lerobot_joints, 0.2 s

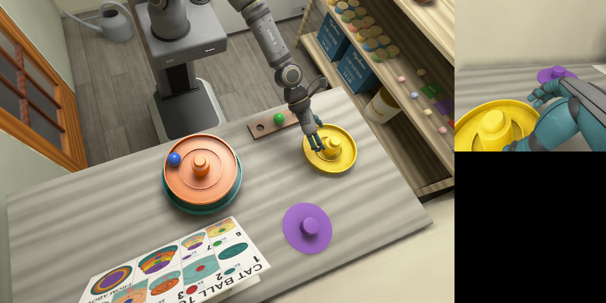R joints -38 55 -17 71 -56 4 134, 667 303 888, 34 60 -73, 87 -49 0, 67, tips 12 -1 104, 18 79 105, 3 79 105. Torso joints 520. Base. Camera 889 -119 1598, -36 17 -92, 37 93 3
{"j1.pos": -38.3, "j2.pos": 55.3, "j3.pos": -17.4, "j4.pos": 71.3, "j5.pos": -56.0, "j6.pos": 4.5, "j7.pos": 133.6, "grip.pos": 83, "thumb_x.pos": 12.4, "thumb_y.pos": -0.6, "thumb_z.pos": 104.4, "index_x.pos": 18.2, "index_y.pos": 79.3, "index_z.pos": 105.0, "middle_x.pos": 3.4, "middle_y.pos": 79.2, "middle_z.pos": 105.0, "t1.pos": 520.1, "forward.pos": 0.0, "left.pos": 0.0, "turn_left.pos": 0.0}

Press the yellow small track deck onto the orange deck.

{"j1.pos": -38.3, "j2.pos": 55.2, "j3.pos": -17.4, "j4.pos": 71.4, "j5.pos": -56.0, "j6.pos": 4.4, "j7.pos": 133.6, "grip.pos": 84, "thumb_x.pos": 12.6, "thumb_y.pos": -0.1, "thumb_z.pos": 104.2, "index_x.pos": 18.2, "index_y.pos": 79.5, "index_z.pos": 105.0, "middle_x.pos": 3.5, "middle_y.pos": 79.5, "middle_z.pos": 105.1, "t1.pos": 520.1, "forward.pos": 0.0, "left.pos": 0.0, "turn_left.pos": 0.0}
